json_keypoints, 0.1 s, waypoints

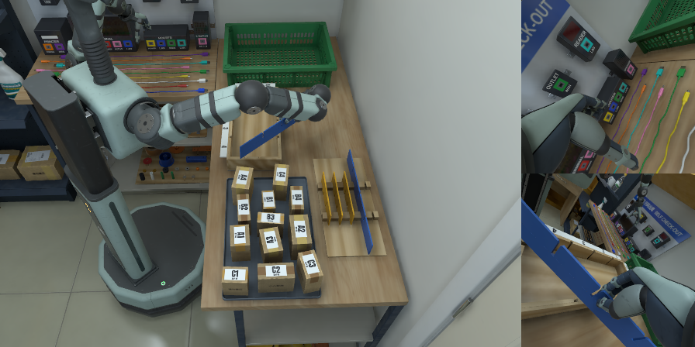R 493 -333 136, -7 10 -99, 0 99 10, 0, tips 12 34 103, 19 45 105, 5 44 105, -8 32 49. L 399 389 200, 1 0 -100, -88 -47 -1, 81, tips 13 10 103, 18 -89 104, 3 -89 105, -11 -90 102. Base. Camera -297 -1030 1098, 45 46 -77, 72 -69 0
{"right": {"points": [501.6, -344.7, 255.0, 493.1, -342.6, 134.9, 493.1, -322.7, 136.9], "thumb": [12.4, 34.3, 103.4], "index": [19.4, 44.6, 105.1], "middle": [5.3, 44.4, 104.8], "ring": [-8.3, 32.1, 49.4]}, "left": {"points": [397.8, 389.2, 319.8, 354.4, 365.4, 199.5, 443.2, 412.8, 200.2], "thumb": [12.6, 10.3, 103.3], "index": [17.7, -89.0, 104.3], "middle": [3.4, -89.5, 105.3], "ring": [-10.6, -90.1, 102.1]}, "base": [0.0, 0.0, 0.000]}

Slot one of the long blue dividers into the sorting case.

{"right": {"points": [506.4, -261.7, 254.9, 496.9, -263.9, 134.9, 487.7, -245.9, 137.0], "thumb": [18.3, 66.3, 82.9], "index": [15.7, 27.1, 95.8], "middle": [3.5, 27.3, 93.9], "ring": [-8.3, 32.0, 49.3]}, "left": {"points": [398.7, 388.7, 319.8, 354.8, 365.4, 199.5, 444.2, 411.6, 200.0]}, "base": [0.0, 0.2, 0.000]}
